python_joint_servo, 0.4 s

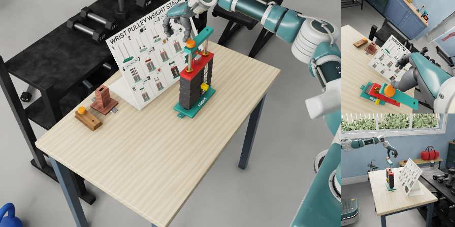R joints 88 58 -79 60 83 -60 2, 683 -444 332, 1 1 -100, 100 -1 1, 43, tips 16 19 124, 24 77 125, 6 77 125, -10 40 66, -22 39 60. Torso joints 733. Base. Camera 122 432 1108, 37 -55 -75, -83 -56 0
arm.servo_j([1.536, 1.019, -1.382, 1.052, 1.456, -1.044, 0.036])
arm.gripper.move(0.043)
arm.move_thumb(0.016, 0.019, 0.124)
arm.move_index(0.024, 0.077, 0.125)
arm.move_middle(0.006, 0.077, 0.125)
arm.move_ring(-0.010, 0.040, 0.066)
arm.move_little(-0.022, 0.039, 0.060)
torso.move(0.733)
base.move(0.000, 0.000, 0.000)

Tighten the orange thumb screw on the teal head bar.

arm.servo_j([1.527, 1.052, -1.371, 1.060, 1.469, -1.048, 0.005])
arm.gripper.move(0.054)
arm.move_thumb(0.013, 0.009, 0.124)
arm.move_middle(0.006, 0.078, 0.125)
arm.move_little(-0.021, 0.039, 0.060)
base.move(0.000, 0.000, -0.001)
